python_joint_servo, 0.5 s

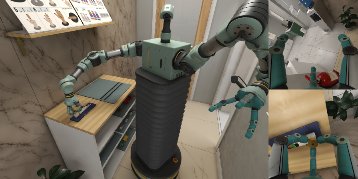R joints 82 31 -111 55 -103 78 -158, 615 -309 62, 0 0 -100, 93 -36 0, 28, tips 0 -24 133, 17 9 134, -21 12 132. L joints 147 36 85 130 34 131 33, 250 524 392, 90 -13 -41, -26 -92 -30, 142, tips 0 82 147, 71 -41 147, -71 -41 147. Torso joints 498. Base. Camera 761 600 732, -53 -68 -51, -78 63 -1
right.servo_j([1.437, 0.543, -1.932, 0.951, -1.798, 1.359, -2.761])
right.gripper.move(0.028)
right.move_thumb(0.000, -0.024, 0.133)
right.move_index(0.017, 0.009, 0.134)
right.move_middle(-0.021, 0.012, 0.132)
left.servo_j([2.562, 0.624, 1.487, 2.264, 0.599, 2.289, 0.577])
left.gripper.move(0.142)
left.move_thumb(0.000, 0.082, 0.147)
left.move_index(0.071, -0.041, 0.147)
left.move_middle(-0.071, -0.041, 0.147)
torso.move(0.498)
base.move(0.000, 0.000, 0.000)

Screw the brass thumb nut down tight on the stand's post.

right.servo_j([1.415, 0.558, -1.878, 0.959, -1.849, 1.383, -1.728])
right.gripper.move(0.007)
right.move_thumb(0.000, -0.015, 0.129)
right.move_index(0.007, 0.004, 0.127)
right.move_middle(-0.010, 0.006, 0.127)
base.move(0.000, 0.000, -0.001)
